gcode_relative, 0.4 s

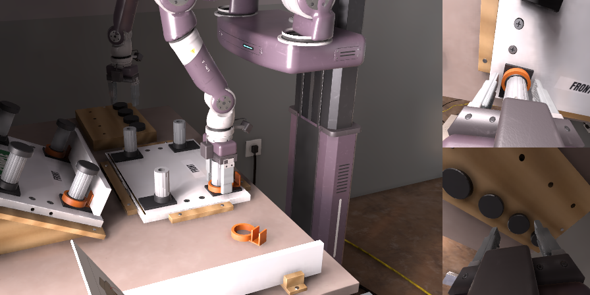R 357 -425 88, -1 0 -100, 73 -69 -1, 70. L 269 158 40, 0 0 -100, 7 -100 0, 68. Base. Camera 772 1274 671, -38 -83 -40, -91 41 1

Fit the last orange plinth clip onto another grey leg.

T2 G91 G1 X6.5 Y2.5 Z73.7 A0.0 B0.0 C-14.8 S74.5
